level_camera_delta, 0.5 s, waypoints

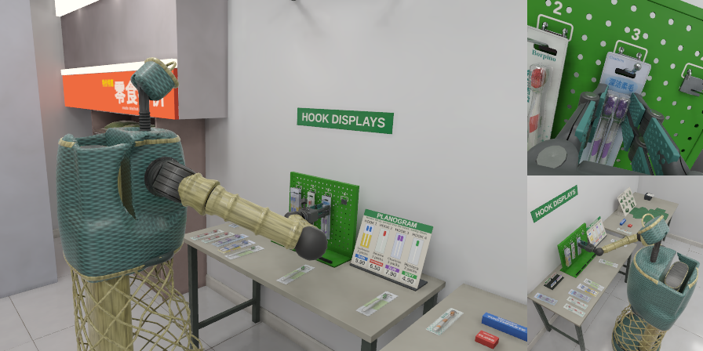R 313 571 1881, 74 -4 68, 68 0 -74, 31. Base. Camera 798, 0 21 98, 100 -2 0

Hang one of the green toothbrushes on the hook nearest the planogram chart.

R500499500499500501520 B500500500
